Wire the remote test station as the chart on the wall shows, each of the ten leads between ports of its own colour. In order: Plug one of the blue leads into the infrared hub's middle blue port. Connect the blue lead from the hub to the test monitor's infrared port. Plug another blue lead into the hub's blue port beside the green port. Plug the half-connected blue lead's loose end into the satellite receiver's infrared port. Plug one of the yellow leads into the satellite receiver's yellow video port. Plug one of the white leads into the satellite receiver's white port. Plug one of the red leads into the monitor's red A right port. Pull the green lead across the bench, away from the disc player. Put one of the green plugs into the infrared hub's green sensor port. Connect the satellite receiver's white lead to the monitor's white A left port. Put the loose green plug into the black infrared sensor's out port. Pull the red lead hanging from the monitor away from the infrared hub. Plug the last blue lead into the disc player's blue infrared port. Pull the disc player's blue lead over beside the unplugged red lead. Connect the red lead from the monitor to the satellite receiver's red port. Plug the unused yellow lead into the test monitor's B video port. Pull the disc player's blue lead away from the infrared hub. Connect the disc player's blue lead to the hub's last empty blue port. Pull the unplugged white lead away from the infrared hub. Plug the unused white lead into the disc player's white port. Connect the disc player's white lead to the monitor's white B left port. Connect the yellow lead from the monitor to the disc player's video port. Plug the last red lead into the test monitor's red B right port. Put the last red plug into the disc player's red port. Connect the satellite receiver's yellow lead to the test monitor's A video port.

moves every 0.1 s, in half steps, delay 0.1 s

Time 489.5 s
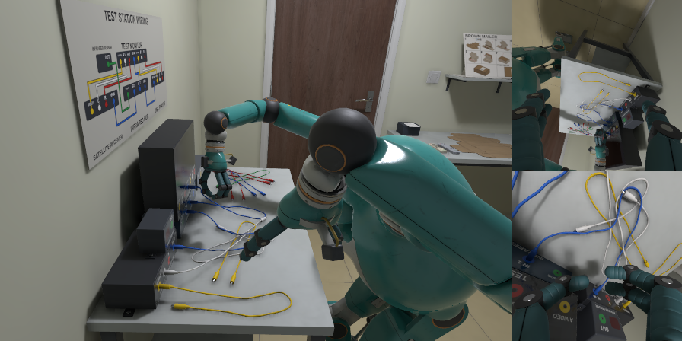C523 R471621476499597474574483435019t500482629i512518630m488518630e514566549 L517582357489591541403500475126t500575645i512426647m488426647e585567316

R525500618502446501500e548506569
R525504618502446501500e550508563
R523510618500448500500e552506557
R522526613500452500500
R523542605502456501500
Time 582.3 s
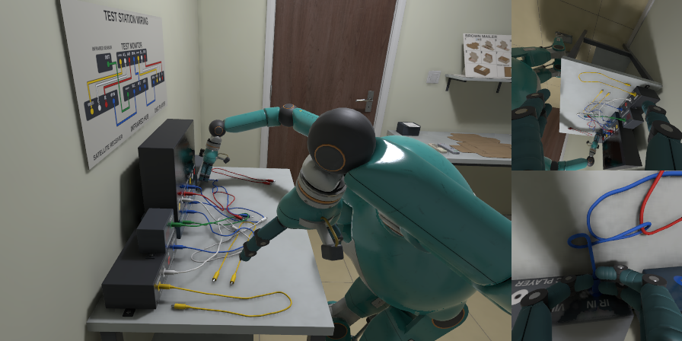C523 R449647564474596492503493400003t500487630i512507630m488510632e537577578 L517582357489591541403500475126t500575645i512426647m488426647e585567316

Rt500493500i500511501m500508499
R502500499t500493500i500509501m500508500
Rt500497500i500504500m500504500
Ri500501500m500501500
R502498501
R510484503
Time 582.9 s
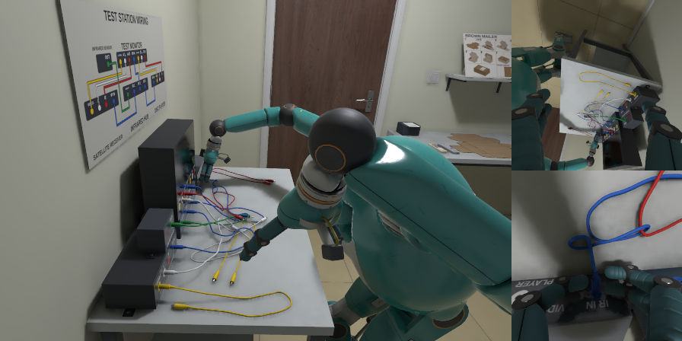C523 R449647564474596492503493400020t500481629i512518630m488518630e538577578 L517582357489591541403500475126t500575645i512426647m488426647e585567316

R520470502
R537462496500490500500
R552462488499476498500
R556472467497458495500
R554484445497440495500e524484509
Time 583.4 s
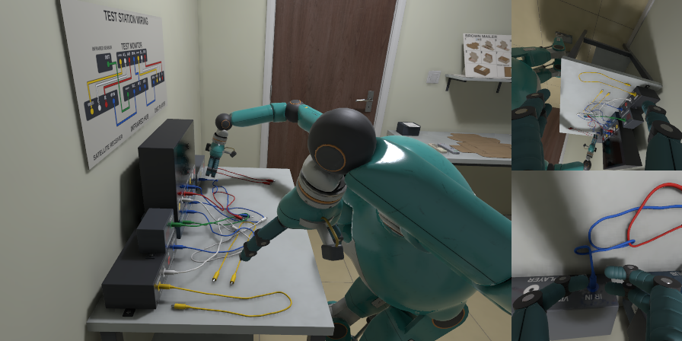C523 R457639563475596490511493401019t500481629i512518631m488518630e545573582 L517582357489591541403500475126t500575645i512426647m488426647e585567316

R551494436497428495500e510488503
R547496433498424493500
R546500432498422493500
R545502434498422493500
R544506438500428494500
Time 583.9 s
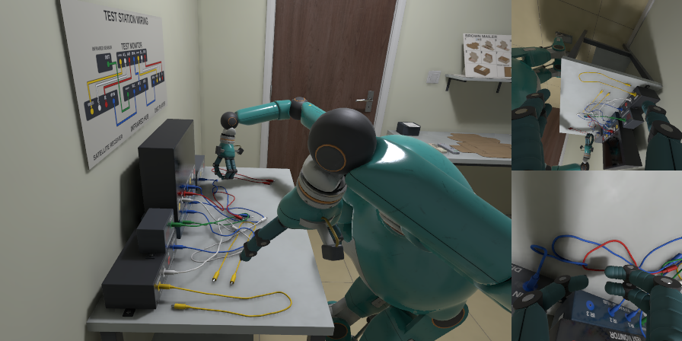C523 R472637545491597477570490429019t500481629i512518631m488518630e547571583 L517582357489591541403500475126t500575645i512426647m488426647e586567316

R543512442500436494500
R536520448501450496500
R530530457501462496500e481504488
R519534472501476498500
R508532486500486500500
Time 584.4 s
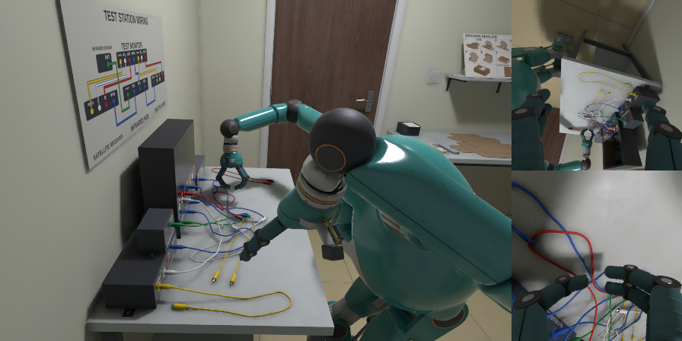C523 R483642530508597478596486476019t500481629i512518631m488518630e542573580 L517582357489591541403500475126t500575645i512426647m488426647e585567316

R504520495
R502508501
hold
R500500500
R499502502
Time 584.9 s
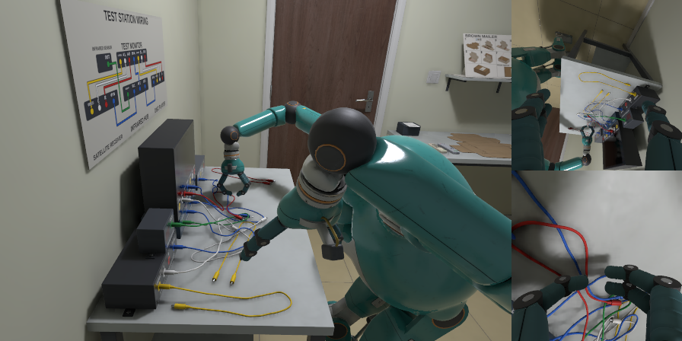C523 R484646528510597479597487482019t500481629i512518631m488518630e541574580 L517582357489591541403500475126t500575645i512426647m488426647e585567316

R495508509508492500500
R493516517516484503500
R493528517517480505500
R495536515517480505500
R497536510511488503500
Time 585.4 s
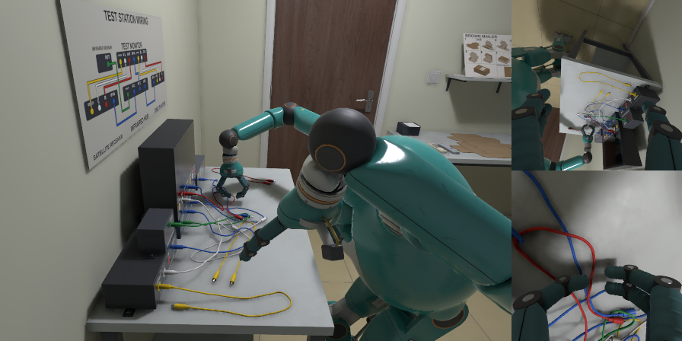C523 R483651532509599491599490493019t500481629i512518631m488518630e538576578 L517582357489591541403500475126t500575645i512426647m488426647e585567316

R499528504
R499516502
hold
Rt500499502
Rt500499503
Rt500502502i500496500m500496500
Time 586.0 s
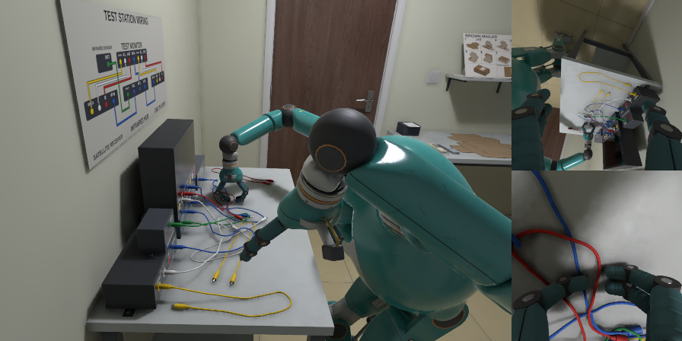C523 R482655532507600494600492496018t500482627i512518631m488518630e537578577 L517582357489591541403500475126t500575645i512426647m488426647e585567316

Rt500503502i500495500m500495500
Rt500500502i500495500
Rt500498501i500495500m500495500
Ri500495500m500495500
Ri500495500m500495500
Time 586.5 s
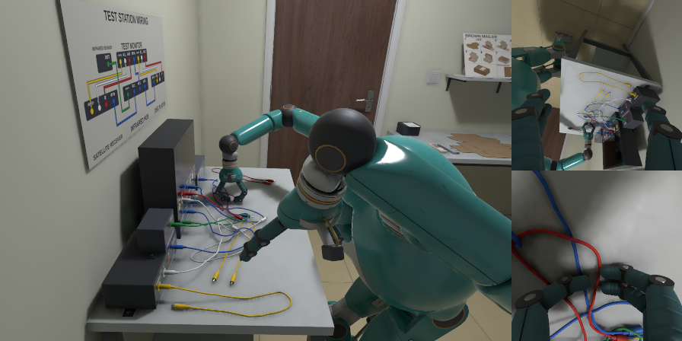C523 R482655532507600494600493496011t500483628i512512631m488512630e537578577 L517582357489591541403500475126t500575645i512426647m488426647e585567316

Rt500498502i500495500m500495500
Ri500495500m500495500
Ri500495500m500495500
Ri500495500m500495500
Ri500495500m500495500
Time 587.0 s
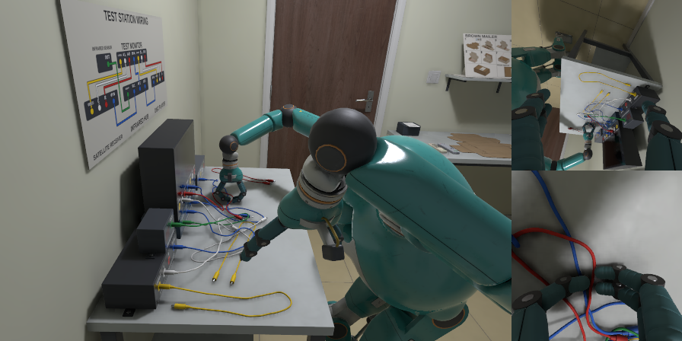C523 R482655532507600494600492496005t500483627i512505631m488505631e537578577 L517582357489591541403500475126t500575645i512426647m488426647e585567316

Rt500503501i500498499m500499499
R503508503501498498500t500508499i500495497m500496497
R504508501501484498500t500514495i500492494m500492494
R506506502499472496500t500516492i500489492m500489493
R506492500499466496500t500514493
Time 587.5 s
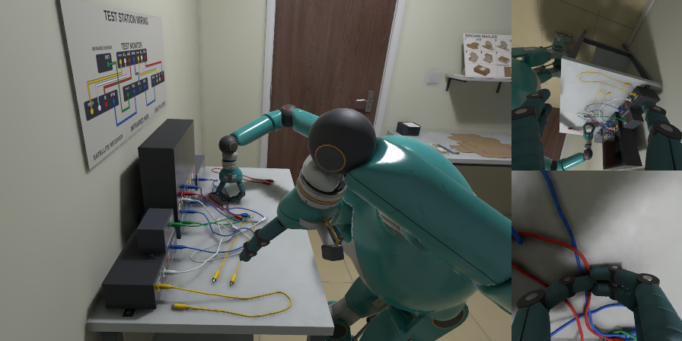C523 R482655533508600495600492504000t500488627i512500629m488500629e537578577 L517582357489591541403500475126t500575645i512426647m488426647e585567316

R504480499501466498500t500513493i500489493m500490494
R501482498500478500500t500513492m500489493
R500492500t500513492i500488493
Rt500514492m500488493
hold
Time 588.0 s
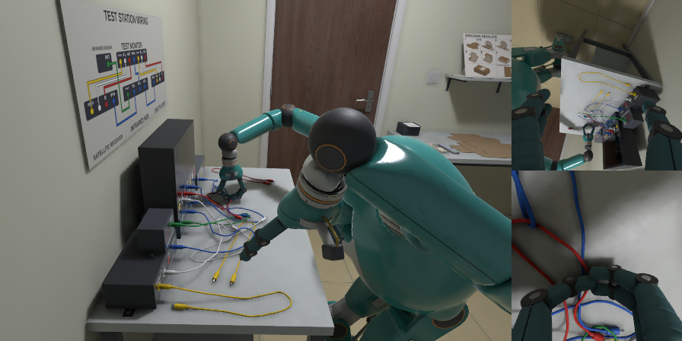C523 R483652533510599497597491523000t500490628i512499630m488499630e536577577 L517582357489591541403500475126t500575645i512426647m488426647e585567316

Rt500514491
Rt500514490i500488491m500488491
R505490504
R512476510500502500500
R521464519500506500500
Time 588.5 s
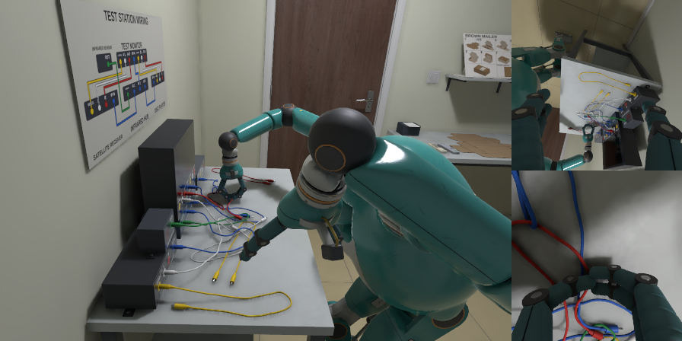C523 R484651533510599497597491523000t500490629i512499631m488499631e537577577 L517582357489591541403500475126t500575645i512426647m488426647e585567316

R530460526500510500500
R536466532500514500500t500514490
R539474537500516500500
R542482540500518500500
R544488542500520500500
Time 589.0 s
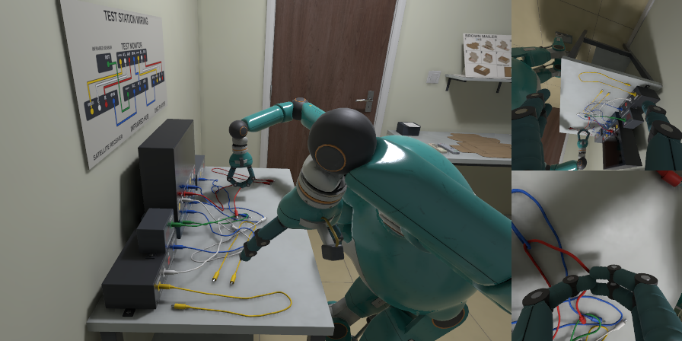C523 R493642542509600496599492511000t500491629i512500631m488495628e548571583 L517582357489591541403500475126t500575645i512426647m488426647e585567316

R543494544499520498500m500494495
R543500544499520498500
R542508542500518500500
R542514542500516500500
R540522541501514498500
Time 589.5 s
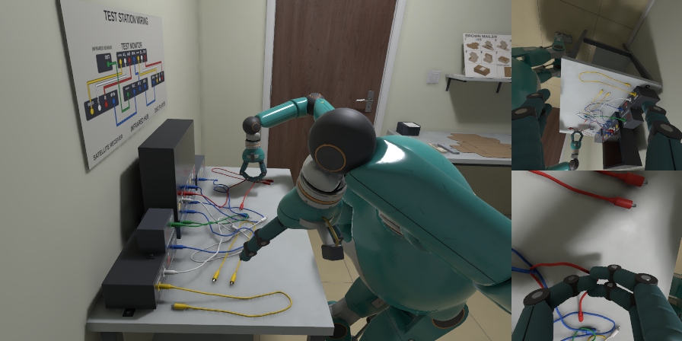C523 R505642554508600494599492493000t500491629i512500631m488494628e564567588 L517582357489591541403500475126t500575645i512426647m488426647e585567316

R537528538500512500500
R533534537500508500500
R529536534
R522532525
R516524517
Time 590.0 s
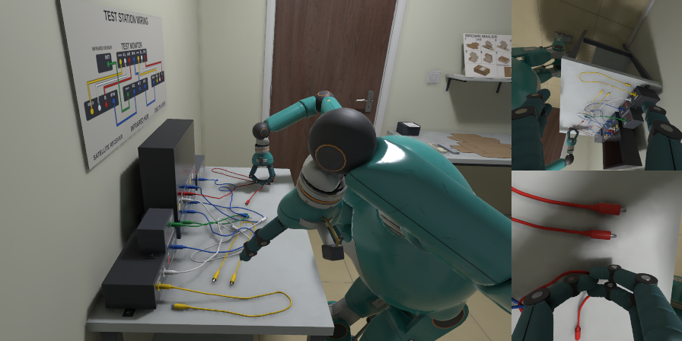C523 R514650564508599493598491485000t500491629i512500631m488494628e574564589 L517582357489591541403500475126t500575645i512426647m488426647e585567316

R510514509
hold
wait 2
Rt500512491i500490492m500495496
Rt500505495i500499495m500504499
Rt500495500i500511499m500517503
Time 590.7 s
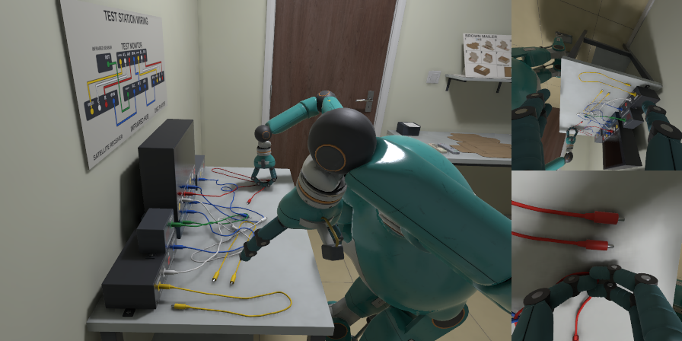C523 R515653566508599493599491485000t500491629i512500631m488494628e576564589 L517582357489591541403500475126t500575645i512426647m488426647e585567316

Rt500490502i500516500m500522503
Rt500487504i500518502m500518503
Rt500491502i500513502m500511501
Rt500497500i500505500
hold
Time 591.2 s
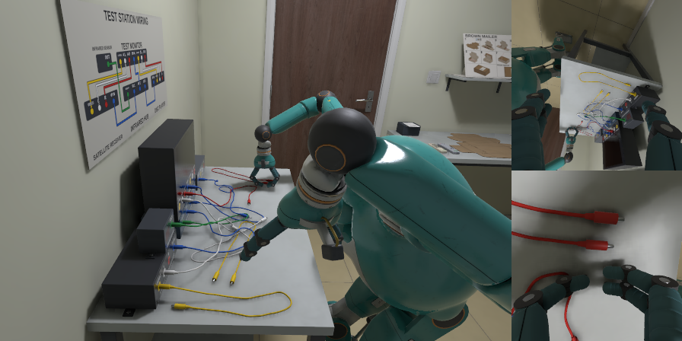C523 R515653565508599493599491485018t500481630i512517631m488516630e576564589 L517582357489591541403500475126t500575645i512426647m488426647e585567316

Ri500499500
hold
R500494500
R497478495500502500500
R489468482498504501500
R475472459496510501500
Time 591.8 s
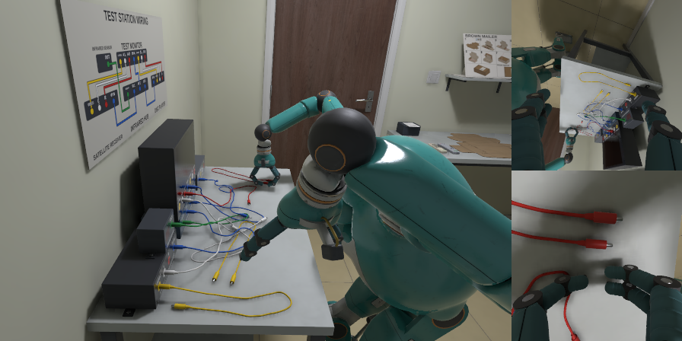C523 R515650565508599493598491484020t500481629i512518631m488518630e576563589 L517582357489591541403500475126t500575645i512426647m488426647e585567316

R460482438494518498500
R450492422490524497500
R446498415488528498500
R450500418487528500500e441514488
R455500426491524502500
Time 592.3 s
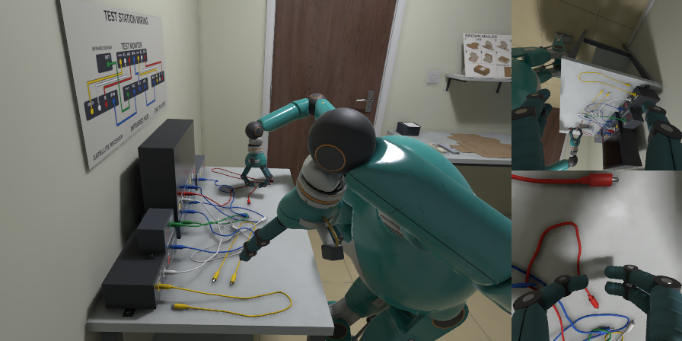C523 R504646547507599485594488468020t500481629i512518631m488518630e564568588 L517582357489591541403500475126t500575645i512426647m488426647e585567316

R463500437493518502500
R469502449494514500500
R476500463496510501500
R485500474498506501500
R493500488
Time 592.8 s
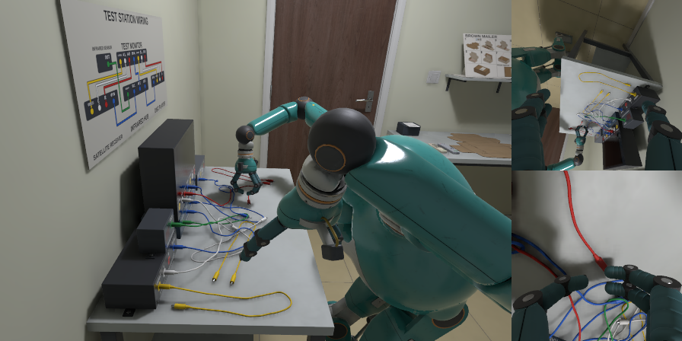C523 R494646531503597477587486454019t500481629i512518631m488518630e552571585 L517582357489591541403500475126t500575645i512426647m488426647e586567316

hold
hold
hold
R500500500
R500496500500496500500
R502488501500486500500
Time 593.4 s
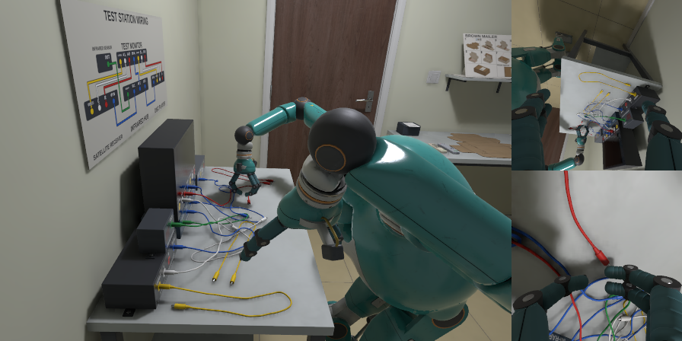C523 R493646529503597477587486453019t500481629i512518631m488518630e551571585 L517582357489591541403500475126t500575645i512426647m488426647e586567316

R507484498500474500500
R517488493500458500500
R524492490500450500500
R526494489500448500500
R524500490500456500500
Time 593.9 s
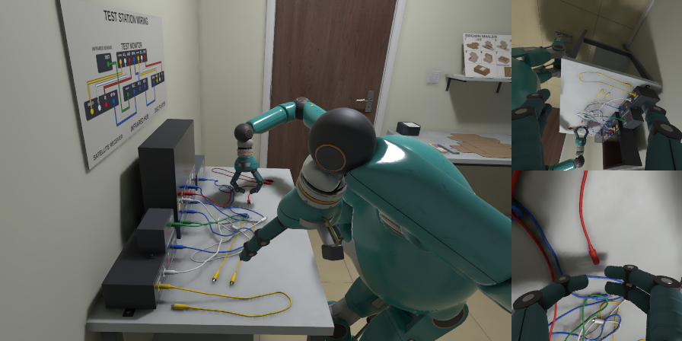C523 R498643528510597479598487485019t500481629i512518631m488518630e550571584 L517582357489591541403500475126t500575645i512426647m488426647e586567316

R514516494501472498500e489500495
R505524497499486498500
R500514500
hold
hold
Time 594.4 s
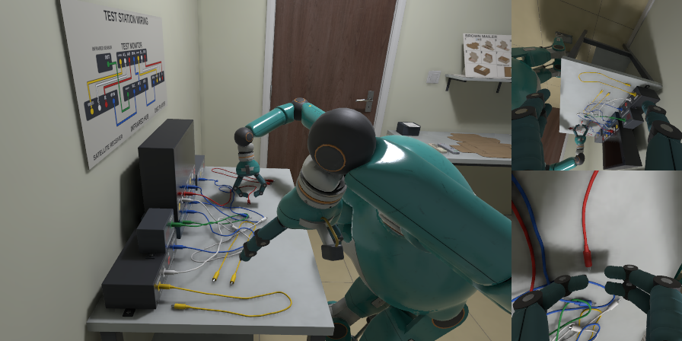C523 R500646527515597481599486505019t500481629i512518631m488518630e548572583 L517582357489591541403500475126t500575645i512426647m488426647e585567316

R496508513
R490518526500498500500
R490532526
R492540519
R495536509
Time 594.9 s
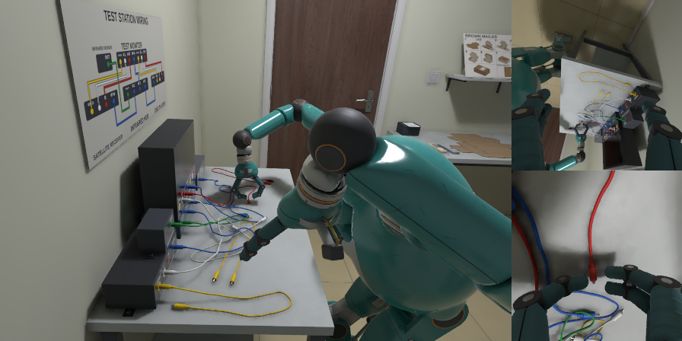C523 R499652531515597481599486505019t500481629i512518631m488518630e549573584 L517582357489591541403500475126t500575645i512426647m488426647e585567316

R499526504
R499512502
hold
R504508501500500500500t500499502
hold
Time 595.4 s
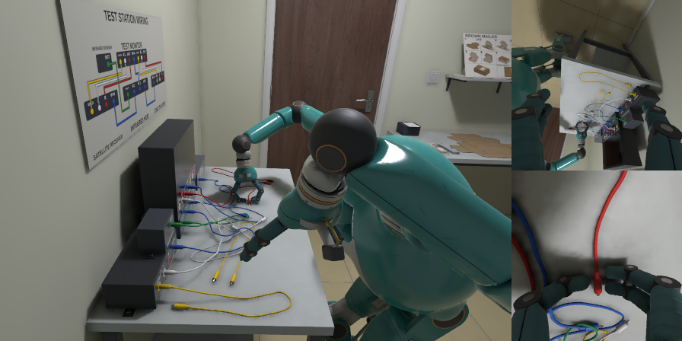C523 R498655532514597481599487506018t500482628i512518631m488518630e548575584 L517582357489591541403500475126t500575645i512426647m488426647e585567316

R503506503501500498500t500498503
hold
Rt500502503i500496500m500496500
Rt500503502i500495500m500495500
Ri500495500
Rt500503501i500495500m500495500
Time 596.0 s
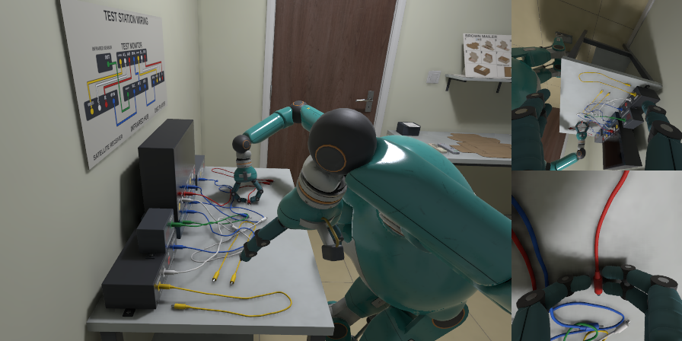C523 R498655532514597481599487506011t500485628i512514630m488514630e548575584 L517582357489591541403500475126t500575645i512426647m488426647e585567316

Ri500495500m500495500
Rt500502501i500495500m500495500
Rt500497501i500495500m500501500
Rt500498501i500500501m500499500
Rt500503499i500497499m500496498
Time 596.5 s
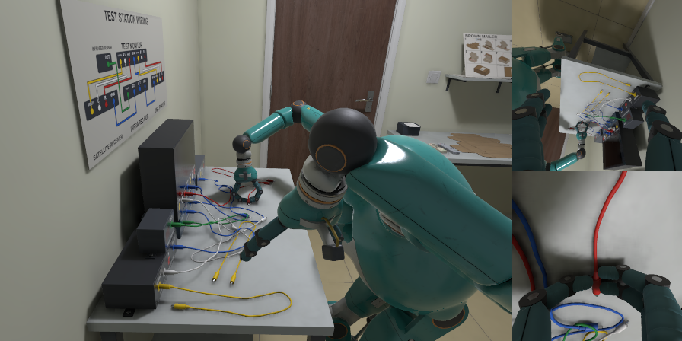C523 R498655532514597481599487506006t500486628i512509630m488511631e548575584 L517582357489591541403500475126t500575645i512426647m488426647e585567316

Rt500509496i500494497m500491496
Rt500512494i500491495m500489494
R502496501
R502484501
R500470500i500492496m500490495
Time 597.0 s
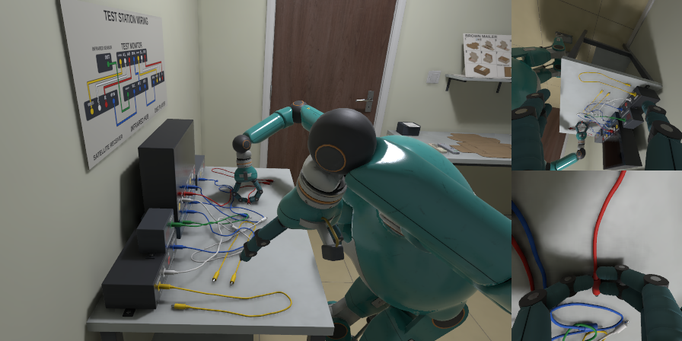C523 R498655532515597482599486506004t500487629i512508629m488510630e548575584 L517582357489591541403500475126t500575645i512426647m488426647e585567316

R501466498t500508495i500494497m500491496
R501478498
R500492500
hold
hold
R497480489500504500500
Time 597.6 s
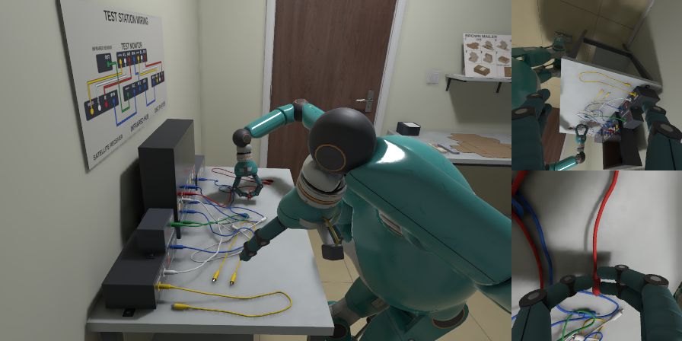C523 R498649532515597481599486506004t500487629i512508630m488510631e549573584 L517582357489591541403500475126t500575645i512426647m488426647e585567316

R491458474500510500500
R485444454500518500500
R480440433499524502500e470484481
R477442411501532502500e456484472
R475448396502538501500e443486462
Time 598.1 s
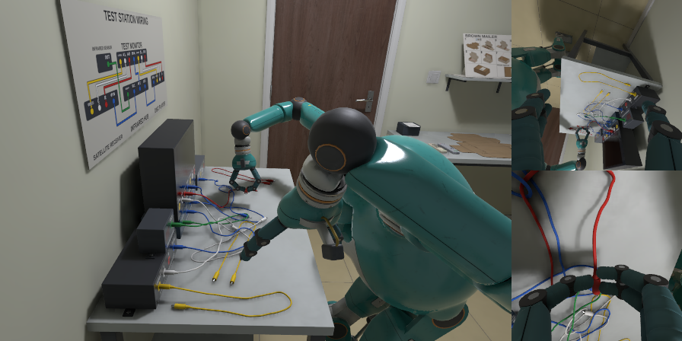C523 R495638522511597479599487493004t500487629i512508630m488510631e546570582 L517582357489591541403500475126t500575645i512426647m488426647e585567316

R476466386499544502500
R478484380499548502500
R480494379501550502500
R479498377501554502500e429490424
R479500377501556502500
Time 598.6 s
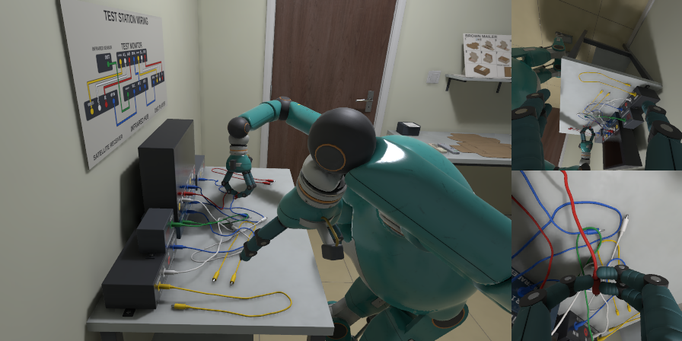C523 R489630491501598478588489453004t500487629i512508630m488510631e527569567 L517582357489591541403500475126t500575645i512426647m488426647e585567316

R481500377501554504500t500509495i500493496m500491495
R481500377501554504500t500511494i500492496m500490495
R479500377501554502500t500510495e446486381
R479500377501552502500t500511494e459484373
R479502377501550502500t500512493i500491495m500488494e470490370
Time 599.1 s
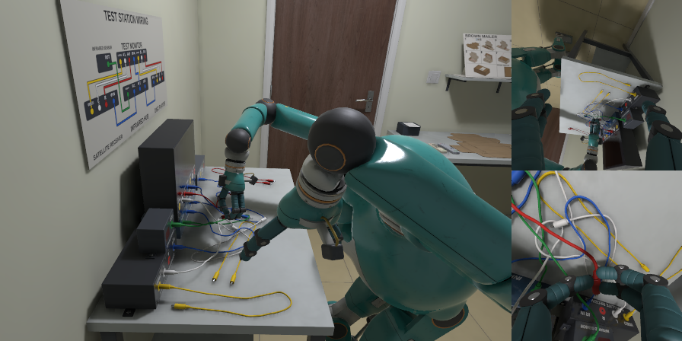C523 R483630456489598482553491416004t500487629i512507630m488510631e510566538 L517582357489591541403500475126t500575645i512426647m488426647e585567316

R470516384501546502500t500513492i500490495m500488493e481504369
R455532399501542502500
R444552437499536502500m500487493
R436570477499530502500
R436562497499522502500
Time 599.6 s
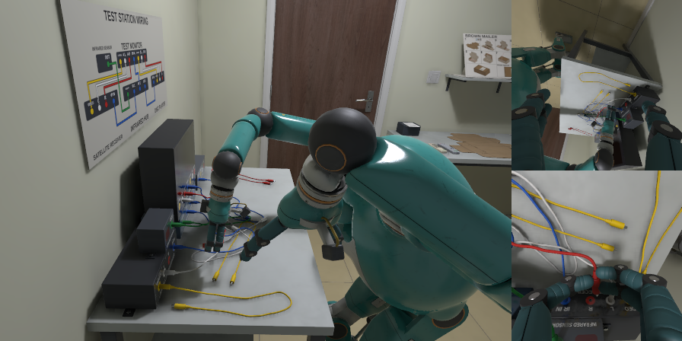C523 R473637428482598491514493401003t500488630i512507631m488510631e504569505 L517582357489591541403500475126t500575645i512426647m488426647e585567316

R443548504499514502500
R453528503
R466512502t500513492m500488493
R481504501t500511493i500492495m500489494
Rt500510494i500493496m500490495
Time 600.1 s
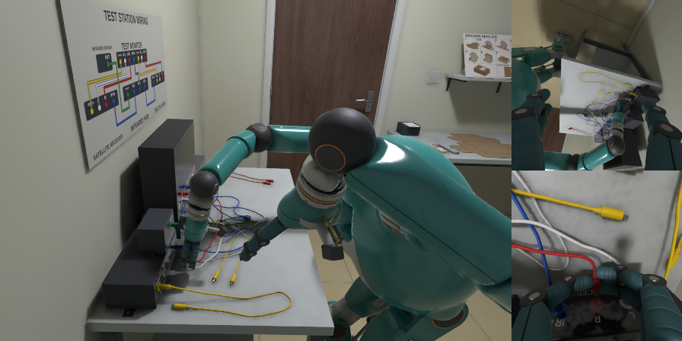C523 R458648428481598493503493400003t500487630i512507631m488509632e504578498 L517582357489591541403500475126t500575645i512426647m488426647e585567316

hold
R499500502
hold
hold
hold
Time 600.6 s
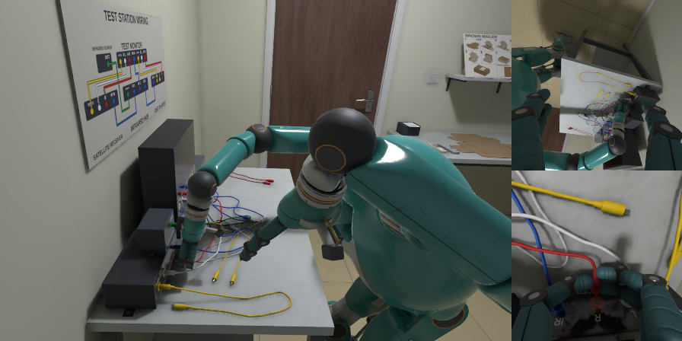C523 R458648428480598493503493400003t500487630i512507631m488509632e504579498 L517582357489591541403500475126t500575645i512426647m488426647e586567316

hold
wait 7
R494498500t500512492i500492495m500489493
R487498500t500513492i500491495
R485500500m500488493
R485500500
